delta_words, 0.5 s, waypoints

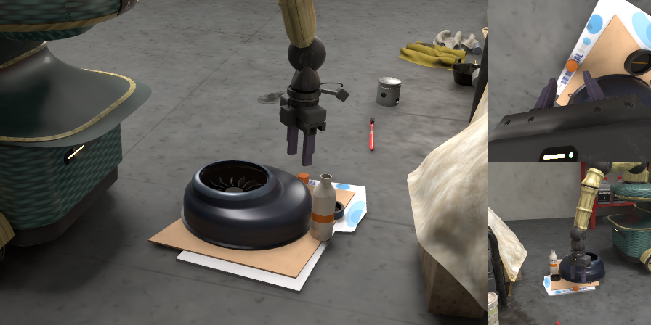R 134 622 1304, 0 100 0, 45 0 -89, 50. Camera 692, 1 44 90, 100 -2 0

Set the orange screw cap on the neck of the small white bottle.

R right 8 down 21 near 3 tipaway 0 close 4
